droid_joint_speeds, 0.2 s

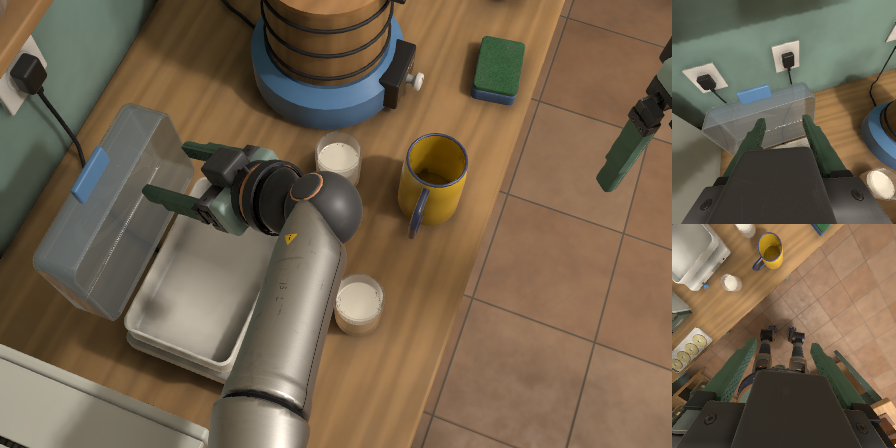R joints 136 2 -106 66 -43 98 -120, 410 13 408, 0 0 -100, 0 -100 0, 80. L joints 109 47 -117 88 44 -66 87, 650 391 252, 70 46 -55, 53 -85 -4, 54. Torso joints 370. Camera 218 396 1001, 38 -17 -91, -40 -92 0

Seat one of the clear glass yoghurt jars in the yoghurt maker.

[-0.01, 0.00, -0.01, 0.03, -0.01, -0.02, 0.01, 0.00, -0.08, 0.01, 0.06, 0.08, 0.16, 0.44, -0.49, 0.00, 0.009]
